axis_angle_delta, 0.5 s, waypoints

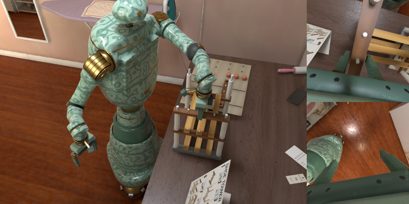R 139 -479 120, 0 0 -100, 0 -100 0, 110. L 528 -77 309, 0 0 -100, -36 93 1, 42. Base. Camera 942 -946 1305, -45 56 -70, 80 60 -3

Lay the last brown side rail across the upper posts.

right position: 0.0 0.0 0.0
left position: -2.9 7.2 2.9; rotation: -0.03 -0.03 1.00 13.8
base: 0.0 0.0 0.0
